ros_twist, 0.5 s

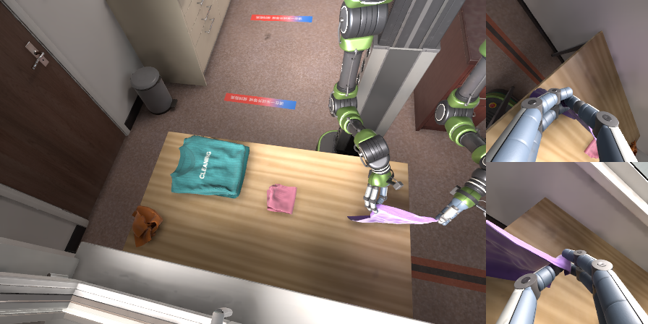R 574 -61 997, 77 1 -64, 42 -76 49, 0, tips 0 -5 145, 12 1 147, -12 3 147. L 574 163 998, 42 -20 -88, 65 -62 45, 0, tips 0 4 146, 12 -1 146, -12 -2 147. Base. Camera 943 -348 2022, -41 -20 -89, -22 97 -11

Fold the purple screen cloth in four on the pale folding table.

right_twist: {linear: {x: -0.013, y: 0.005, z: 0.025}, angular: {x: 0.00, y: -0.04, z: 0.00}}
right_gripper: {position: 0.000}
right_thumb: {thumb_x: 0.000, thumb_y: 0.000, thumb_z: 0.000}
right_index: {index_x: 0.000, index_y: 0.000, index_z: 0.000}
right_middle: {middle_x: 0.000, middle_y: 0.000, middle_z: 0.000}
left_twist: {linear: {x: -0.014, y: 0.005, z: 0.044}, angular: {x: 0.00, y: -0.02, z: 0.00}}
left_gripper: {position: 0.000}
left_thumb: {thumb_x: 0.000, thumb_y: 0.000, thumb_z: 0.000}
left_index: {index_x: 0.000, index_y: 0.000, index_z: 0.000}
left_middle: {middle_x: 0.000, middle_y: 0.000, middle_z: 0.000}
cmd_vel: {linear: {x: 0.000, y: 0.000}, angular: {z: 0.000}}
